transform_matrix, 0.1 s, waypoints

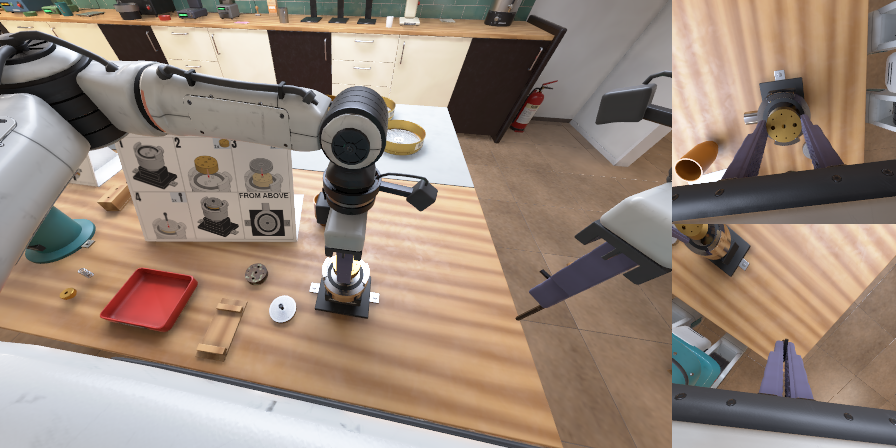R 303 -229 243, 0 0 -100, 50 -86 0, 4. L 360 32 144, 0 0 -100, -100 -1 0, 51. Base. Head 10 50. Camera 146 13 512, 63 11 -77, 17 -98 0
right matrix: 0.864 0.503 0.005 0.303 0.503 -0.864 0.003 -0.229 0.006 0.000 -1.000 0.243; gripper: 0.004
left matrix: 0.013 -1.000 0.003 0.360 -1.000 -0.013 0.000 0.032 0.000 -0.003 -1.000 0.144; gripper: 0.051
base: 0.000 0.000 0.000
head: 0.174 0.874

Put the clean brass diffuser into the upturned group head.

right matrix: 0.860 0.510 0.001 0.303 0.510 -0.860 -0.001 -0.229 0.001 0.002 -1.000 0.243; gripper: 0.000
left matrix: 0.023 -1.000 0.003 0.360 -1.000 -0.023 -0.004 0.031 0.004 -0.003 -1.000 0.128; gripper: 0.041
head: 0.173 0.872
